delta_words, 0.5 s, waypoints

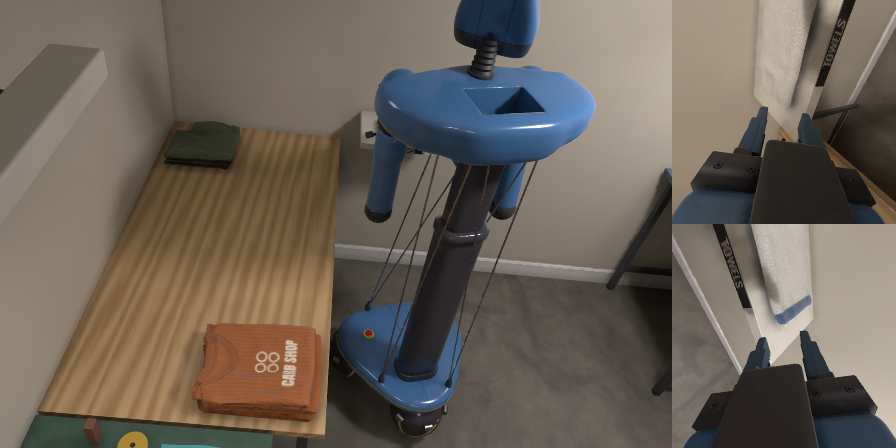R 544 1251 1992, 3 56 83, 1 -83 56, 45. L 336 1252 1999, 3 56 83, -2 83 -56, 45. Base. Camera 1479, 7 66 75, 100 -10 0

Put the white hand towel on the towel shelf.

R right 5 up 19 near 10 tipnear 2 L left 6 up 19 near 10 tipnear 2 B500500500
